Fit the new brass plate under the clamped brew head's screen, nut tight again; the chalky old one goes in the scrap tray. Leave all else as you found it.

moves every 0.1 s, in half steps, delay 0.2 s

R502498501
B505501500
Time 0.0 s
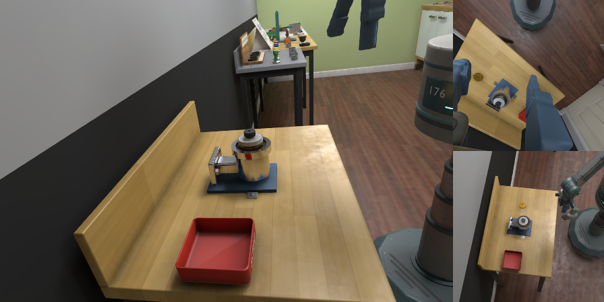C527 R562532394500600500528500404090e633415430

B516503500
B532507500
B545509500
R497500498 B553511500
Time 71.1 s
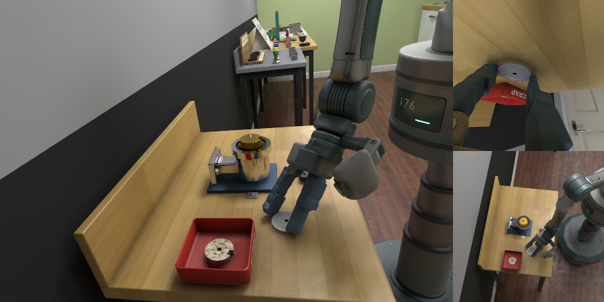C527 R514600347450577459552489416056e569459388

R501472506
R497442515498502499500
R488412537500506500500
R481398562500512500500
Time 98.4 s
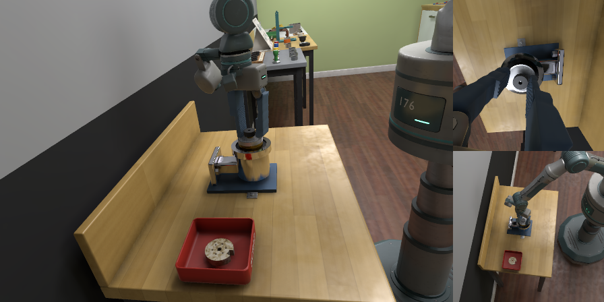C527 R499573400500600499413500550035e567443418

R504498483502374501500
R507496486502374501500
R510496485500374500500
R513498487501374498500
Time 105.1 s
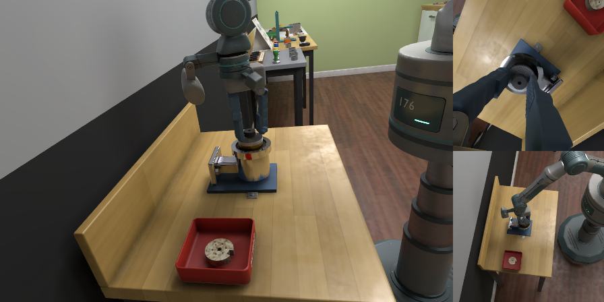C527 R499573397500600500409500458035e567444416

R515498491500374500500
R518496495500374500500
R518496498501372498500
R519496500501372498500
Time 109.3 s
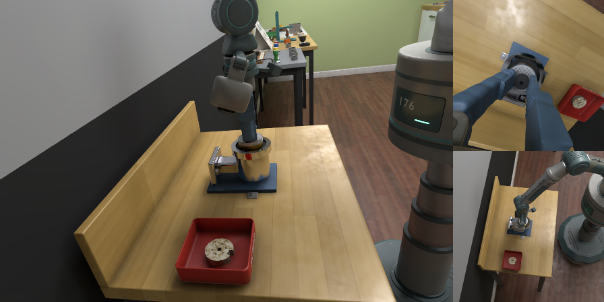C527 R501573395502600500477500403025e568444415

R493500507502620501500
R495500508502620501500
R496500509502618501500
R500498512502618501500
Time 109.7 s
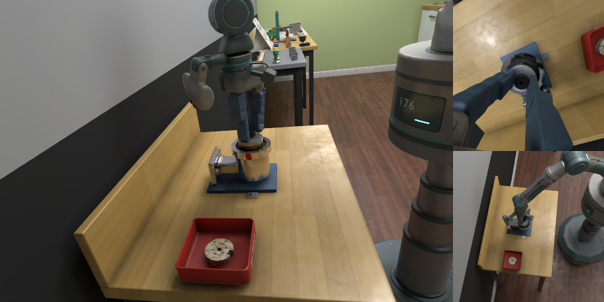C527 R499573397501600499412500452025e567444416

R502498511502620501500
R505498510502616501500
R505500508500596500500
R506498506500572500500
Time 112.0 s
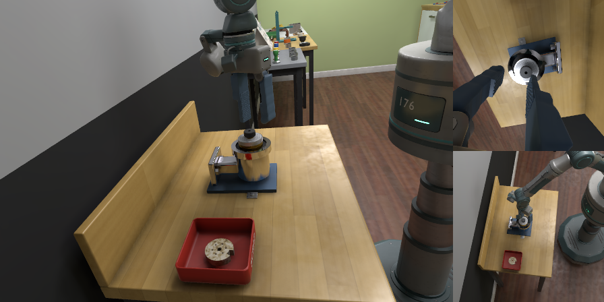C527 R505561402499600500422500562048e576434420

R572444518
R558460514
R541474510
R523486505
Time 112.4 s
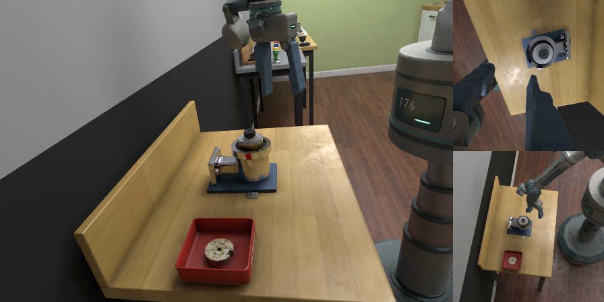C527 R519550406499600500422499562060e589422423

hold
hold
hold
hold
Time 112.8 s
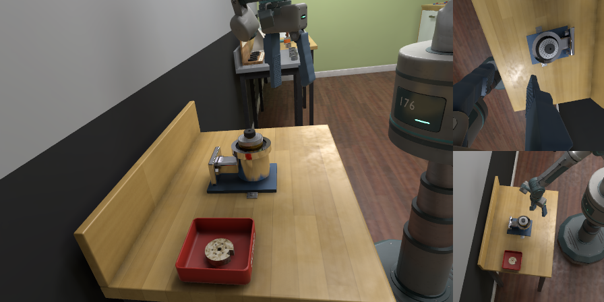C527 R521548406499600500422500562060e591421424

hold
hold
hold
hold
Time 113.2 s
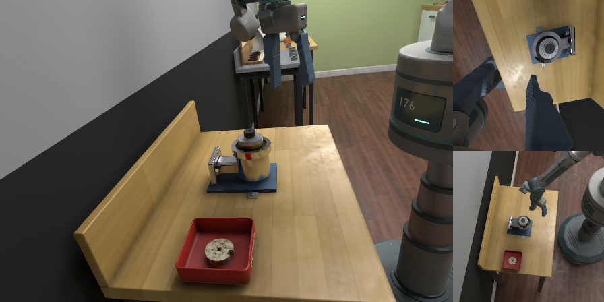C527 R521548406500600500422500562060e591421424

hold
hold
hold
hold
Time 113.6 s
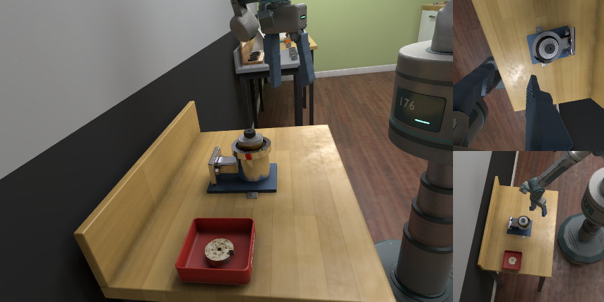C527 R521548406500600500422500562060e591421424

done
